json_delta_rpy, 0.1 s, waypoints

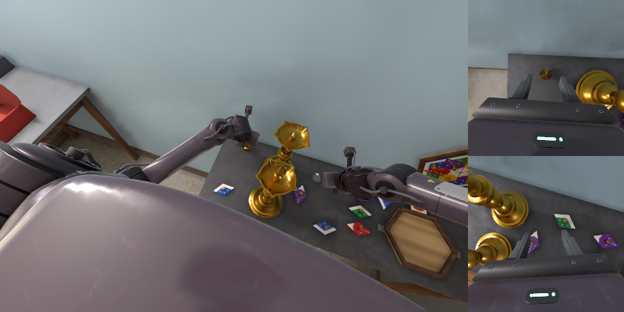R 514 -141 145, 40 22 -89, 48 -88 0, 60. L 560 194 107, 43 3 -90, 7 -100 0, 54. Base. Camera 115 29 816, 43 22 -88, 45 -89 0

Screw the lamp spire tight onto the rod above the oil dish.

{"right": {"position": {"x": 0.1, "y": -0.6, "z": -0.2}, "rotation": {"roll": 0.1, "pitch": -0.1, "yaw": 0.0}}, "left": {"position": {"x": 3.7, "y": -1.0, "z": -13.8}, "rotation": {"roll": 0.0, "pitch": 0.1, "yaw": 0.1}}, "base": {"forward": 0.1, "left": -0.1, "turn_left": 0.0}}
